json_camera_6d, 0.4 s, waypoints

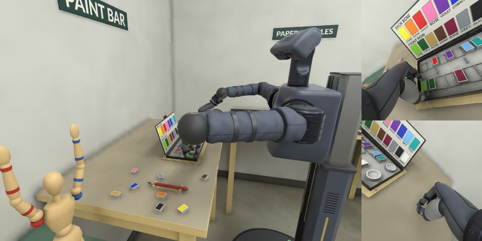R 149 11 1255, -4 96 29, -99 -7 8, 0, tips 14 37 123, 19 48 125, 6 44 68, -10 41 61, -21 40 55. L 42 163 895, -4 96 28, 100 4 1, 16, tips 14 -23 124, 15 -65 126, 7 -44 65, -10 -42 57, -21 -41 52. Camera 433, -1 -96 -28
{"right": {"position": [0.149, 0.011, 1.255], "rotation": [-0.091, 0.280, -0.956, -0.995, -0.068, 0.075], "gripper": 0.000, "thumb": [0.014, 0.037, 0.123], "index": [0.019, 0.048, 0.125], "middle": [0.006, 0.044, 0.068], "ring": [-0.010, 0.041, 0.061], "little": [-0.021, 0.040, 0.055]}, "left": {"position": [0.042, 0.163, 0.895], "rotation": [0.006, -0.281, 0.960, 0.999, 0.040, 0.005], "gripper": 0.016, "thumb": [0.014, -0.023, 0.124], "index": [0.015, -0.065, 0.126], "middle": [0.007, -0.044, 0.065], "ring": [-0.010, -0.042, 0.057], "little": [-0.021, -0.041, 0.052]}}

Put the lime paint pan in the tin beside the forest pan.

{"right": {"position": [0.149, 0.011, 1.255], "rotation": [-0.091, 0.280, -0.956, -0.995, -0.067, 0.075], "gripper": 0.000, "thumb": [0.015, 0.041, 0.122], "index": [0.019, 0.050, 0.125], "middle": [0.006, 0.044, 0.068], "ring": [-0.010, 0.041, 0.061], "little": [-0.021, 0.040, 0.055]}, "left": {"position": [0.041, 0.167, 0.897], "rotation": [0.015, -0.281, 0.960, 0.999, 0.043, -0.003], "gripper": 0.000, "thumb": [0.014, -0.032, 0.123], "index": [0.017, -0.055, 0.124], "middle": [0.006, -0.044, 0.065], "ring": [-0.011, -0.043, 0.057], "little": [-0.021, -0.041, 0.052]}}
